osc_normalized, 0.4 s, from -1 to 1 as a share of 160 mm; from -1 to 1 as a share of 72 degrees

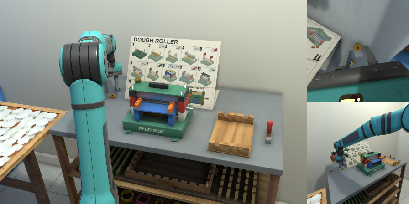R 777 29 49, 0 0 -100, -43 90 0, 41. Base. Camera -545 -185 737, 86 1 -50, -2 -100 -5

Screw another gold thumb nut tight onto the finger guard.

[0.008, 0.001, -0.158, 0.000, 0.000, 0.000, 0.25, 0.000, 0.000, 0.000]
